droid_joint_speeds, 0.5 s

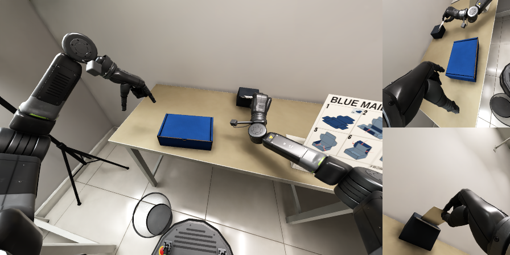R joints 65 39 -78 84 -50 -60 114, 715 -244 930, 92 -15 -35, 34 -5 94, 0, tips 15 41 123, 17 53 124, 7 45 63, -10 43 56, -22 42 51. L joints 76 50 -40 91 91 -93 -15, 513 262 1005, -10 1 -99, -60 80 7, 71, tips 15 12 123, 15 -105 124, 6 -44 74, -10 -40 66, -22 -39 59. Torso joints 226. Base. Head 6 41. Camera 129 10 1312, 67 8 -74, 11 -99 -1

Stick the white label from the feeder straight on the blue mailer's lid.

[0.05, 0.09, 0.01, 0.23, 0.13, -0.07, -0.15, 1.00, 0.000, 0.000, 0.000, 0.000, 0.000, 0.000, 0.000, 0.000, 0.000, 0.000, 0.000, 0.000, 0.000, 0.000, 0.000, 0.00, 0.00, 0.00, 0.00, 0.00, 0.00, 0.00, 0.26, 0.000, 0.000, 0.000, 0.000, 0.000, 0.000, 0.000, 0.000, 0.000, 0.000, 0.000, 0.000, 0.000, 0.000, 0.000, 0.000, 0.000, 0.000, 0.000, 0.00, 0.00]
